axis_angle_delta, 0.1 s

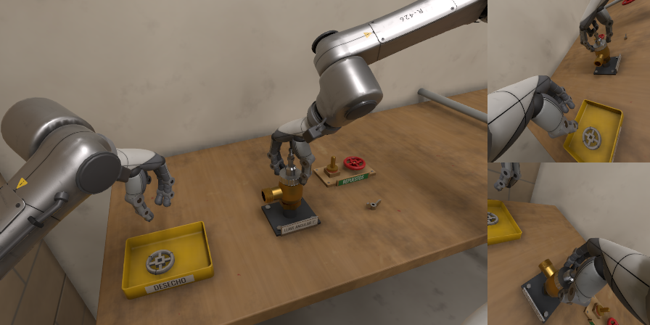R 536 41 128, 0 0 -100, 92 40 0, 46, tips 13 18 134, 25 80 136, 6 80 136, -11 46 60. L 504 324 153, 0 -1 -100, -78 63 0, 25, tips 15 -30 135, 25 -71 135, 7 -71 135, -11 -43 71. Base. Camera 57 261 510, 81 -20 -55, -29 -96 -7

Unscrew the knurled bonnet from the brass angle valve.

right position: -0.1 0.1 0.0; rotation: -0.01 0.01 -1.00 6.2; gripper: 4.7; thumb: 0.0 -0.2 0.0; index: 0.0 0.0 -0.1; middle: 0.0 0.0 0.0; ring: 0.0 -0.1 0.1
left position: 0.0 0.0 0.0; gripper: 2.5; thumb: 0.0 0.0 0.0; index: 0.0 0.0 0.0; middle: 0.0 0.0 0.0; ring: 0.0 0.0 0.0
base: 0.0 0.0 0.0
